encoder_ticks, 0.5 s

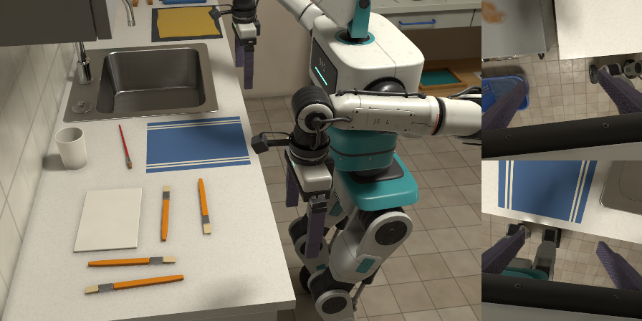R joints 124 51 -92 124 -59 98 -105, 321 -188 188, 0 0 -100, 0 -100 0, 128. L joints 10 120 0 98 121 -96 7, 339 491 220, 0 0 -100, 0 -100 0, 128. Torso joints 364. Base. Camera 581 1173 923, -14 -78 -61, -98 18 0
3457,2626,998,3455,1378,3161,849,128,2163,3416,2049,3160,3428,953,2125,128,364,0,0,2048

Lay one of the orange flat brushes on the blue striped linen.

3459,2625,999,3457,1381,3161,853,128,2174,3414,2042,3164,3426,951,2125,128,364,53,-4,1951
